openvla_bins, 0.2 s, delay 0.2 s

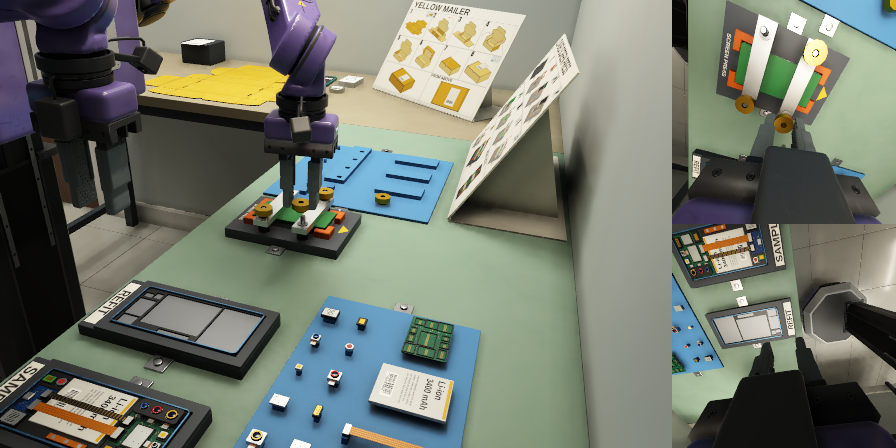R -255 -30 591, -4 89 46, -95 -18 27, 33. L -51 -38 797, -4 88 46, 99 11 -11, 27. Base. Camera 411, 4 -89 -46

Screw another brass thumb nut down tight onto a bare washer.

128 128 128 128 128 128 90 128 128 128 128 128 128 0 128 128 128
